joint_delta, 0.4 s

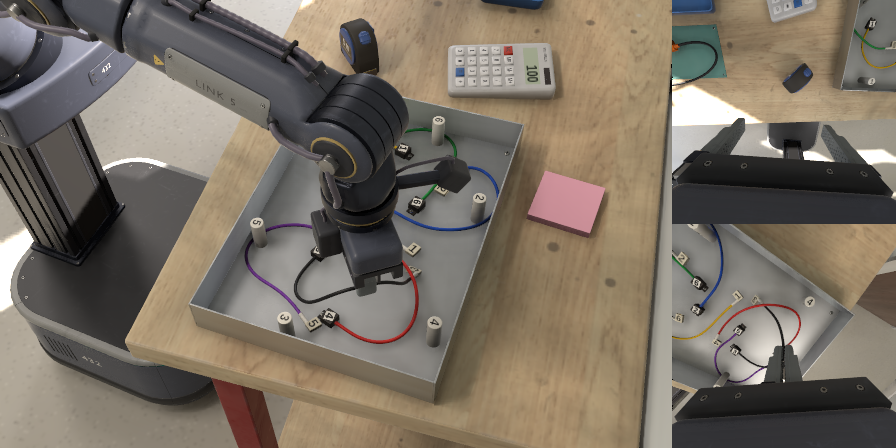R joints 4 65 -9 34 -12 79 -46, 673 -304 89, 0 0 -100, 64 -77 0, 3. L joints -24 25 -6 102 -19 61 28, 431 123 174, 0 0 -100, 0 -100 0, 110. Torso joints 542. Camera 871 -722 784, -29 54 -79, 91 41 -5

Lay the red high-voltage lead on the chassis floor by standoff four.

R519409510607486476402497
